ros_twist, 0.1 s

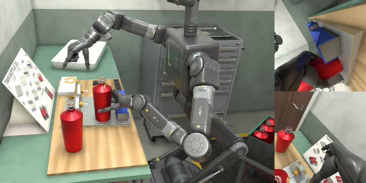R 558 32 279, 19 7 -98, 91 35 20, 72, tips 15 -12 123, 15 106 124, 6 44 74, -10 40 66, -22 39 59. L 452 74 96, 94 -13 -30, 14 99 3, 71, tips 14 -3 125, 21 -93 128, 4 -86 126, -12 -87 122, -28 -98 105. Base. Camera 554 1194 762, -21 -86 -46, -98 21 5

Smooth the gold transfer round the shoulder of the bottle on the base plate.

right_twist: {linear: {x: -0.055, y: 0.104, z: 0.010}, angular: {x: -0.01, y: 0.02, z: 0.29}}
right_gripper: {position: 0.072}
right_thumb: {thumb_x: 0.000, thumb_y: 0.000, thumb_z: 0.000}
right_index: {index_x: 0.000, index_y: 0.000, index_z: 0.000}
right_middle: {middle_x: 0.000, middle_y: 0.000, middle_z: 0.000}
right_ring: {ring_x: 0.000, ring_y: 0.000, ring_z: 0.000}
right_little: {little_x: 0.000, little_y: 0.000, little_z: 0.000}
left_twist: {linear: {x: 0.000, y: 0.000, z: 0.000}, angular: {x: 0.00, y: 0.00, z: 0.00}}
left_gripper: {position: 0.055}
left_thumb: {thumb_x: 0.000, thumb_y: 0.000, thumb_z: 0.000}
left_index: {index_x: 0.000, index_y: 0.000, index_z: 0.000}
left_middle: {middle_x: 0.000, middle_y: 0.000, middle_z: 0.000}
left_ring: {ring_x: 0.000, ring_y: 0.015, ring_z: 0.000}
left_little: {little_x: 0.000, little_y: 0.000, little_z: 0.000}
cmd_vel: {linear: {x: 0.000, y: 0.000}, angular: {z: 0.00}}
